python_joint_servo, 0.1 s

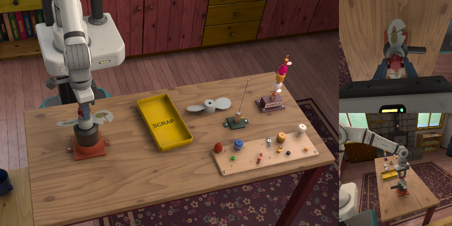R joints 6 24 95 0 61 80, 598 -74 188, 0 1 -100, -100 -7 0, 38. Torso joints 416. Camera 1519 -212 1176, -61 30 -73, 36 93 7
arm.servo_j([0.106, 0.426, 1.651, -0.009, 1.060, 1.403])
arm.gripper.move(0.038)
torso.move(0.416)

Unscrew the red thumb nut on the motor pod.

arm.servo_j([0.104, 0.428, 1.647, -0.017, 1.061, 0.929])
arm.gripper.move(0.000)
